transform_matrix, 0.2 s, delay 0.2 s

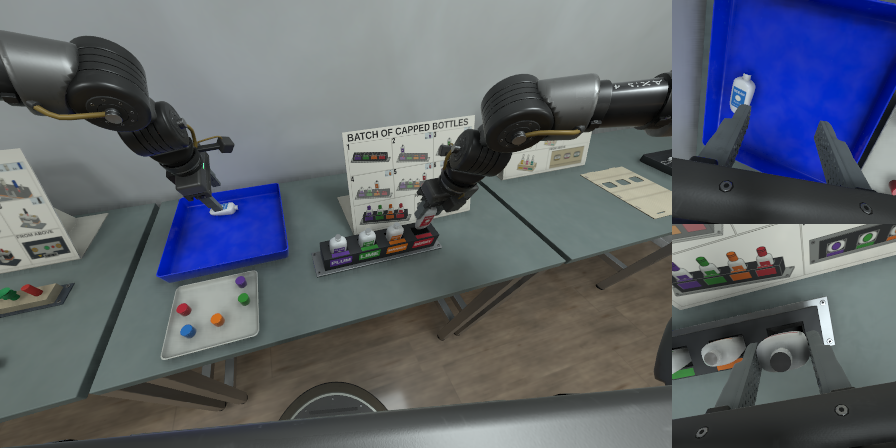R 526 -273 134, 27 5 -96, 19 -98 0, 43. L 576 261 183, 34 0 -94, -92 -20 -33, 62. Base. Camera 129 -5 543, 67 -5 -74, -7 -100 0
right matrix: 0.944 0.194 0.267 0.526 0.187 -0.981 0.051 -0.273 0.272 0.002 -0.962 0.134; gripper: 0.043
left matrix: 0.185 -0.923 0.339 0.576 -0.980 -0.197 -0.003 0.261 0.070 -0.331 -0.941 0.183; gripper: 0.062
base: 0.000 0.000 0.000

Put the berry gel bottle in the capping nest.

right matrix: 0.946 0.185 0.267 0.525 0.178 -0.983 0.049 -0.273 0.272 0.001 -0.962 0.097; gripper: 0.033
left matrix: 0.185 -0.923 0.339 0.576 -0.980 -0.197 -0.003 0.261 0.069 -0.331 -0.941 0.183
